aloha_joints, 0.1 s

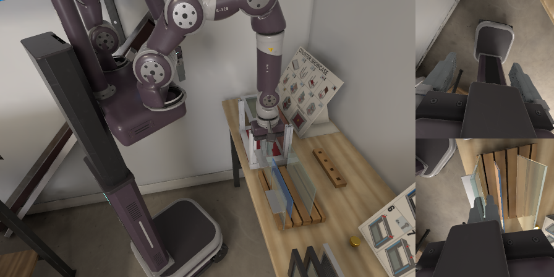R joints 40 40 30 109 5 1 -102, 293 -383 190, 0 0 -100, 84 -53 0, 8. L joints -14 1 39 125 0 14 14, 288 132 323, 0 0 -100, 0 -100 0, 94. Torso joints 860. Base. Camera -227 -806 813, 43 64 -64, 76 -63 -12
[-0.243, 0.026, 0.683, 2.182, -0.004, 0.253, 0.247, 1.00, 0.693, 0.705, 0.528, 1.897, 0.089, 0.009, -1.788, 0.09, 0.860, 0.000, 0.000, 0.000]

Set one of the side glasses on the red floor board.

[-0.243, 0.024, 0.681, 2.183, -0.003, 0.254, 0.245, 1.00, 0.691, 0.630, 0.476, 1.968, -0.013, 0.067, -1.684, 0.00, 0.860, 0.000, 0.000, 0.000]
